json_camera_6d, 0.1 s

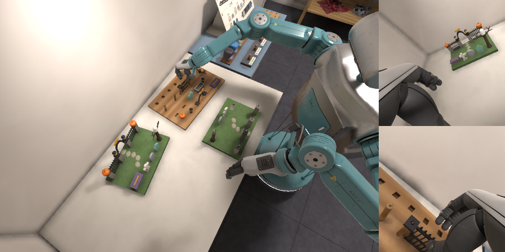R -29 -258 1056, 2 45 89, -81 -51 28, 30, tips 15 24 124, 21 69 125, 4 70 125. L 183 141 616, 2 45 89, 100 -9 2, 96, tips 15 12 123, 21 -106 124, 4 -106 125. Base. Camera 941, -2 -45 -89
{"right": {"position": [-0.029, -0.258, 1.056], "rotation": [-0.580, 0.733, -0.356, -0.814, -0.508, 0.281], "gripper": 0.030, "thumb": [0.015, 0.024, 0.124], "index": [0.021, 0.069, 0.125], "middle": [0.004, 0.070, 0.125]}, "left": {"position": [0.183, 0.141, 0.616], "rotation": [-0.093, -0.888, 0.451, 0.995, -0.094, 0.021], "gripper": 0.096, "thumb": [0.015, 0.012, 0.123], "index": [0.021, -0.106, 0.124], "middle": [0.004, -0.106, 0.125]}, "base": [0.000, 0.000, 0.000]}

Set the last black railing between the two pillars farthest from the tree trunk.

{"right": {"position": [-0.029, -0.255, 1.063], "rotation": [-0.587, 0.728, -0.353, -0.809, -0.515, 0.284], "gripper": 0.023, "thumb": [0.015, 0.028, 0.124], "index": [0.021, 0.065, 0.125], "middle": [0.004, 0.065, 0.125]}, "left": {"position": [0.183, 0.142, 0.616], "rotation": [-0.093, -0.888, 0.451, 0.995, -0.094, 0.021], "gripper": 0.096, "thumb": [0.015, 0.012, 0.123], "index": [0.021, -0.106, 0.124], "middle": [0.004, -0.106, 0.125]}, "base": [0.000, 0.000, 0.000]}
